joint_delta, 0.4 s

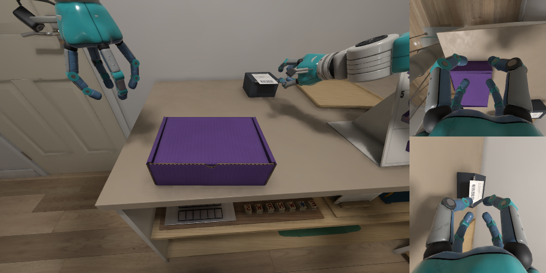R joints 63 55 -87 83 -12 -22 151, 665 -270 136, 87 28 -42, 50 -59 64, 30, tips 0 -21 123, 22 0 123, 0 22 123, -21 0 123. L joints 94 52 -96 105 -83 69 113, 443 179 184, 0 0 -100, 71 70 0, 52, tips 0 33 123, 33 0 123, 0 -33 123, -33 0 123. Torso joints 504. Base. Head 0 41. Camera 160 0 305, 75 0 -66, 0 -100 0

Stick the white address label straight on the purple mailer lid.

R477464537474552456481501t500500500i500500500m500501500r500500500 L500501501498502501498501t500500500i500500500m500500500r500500500 B500500500
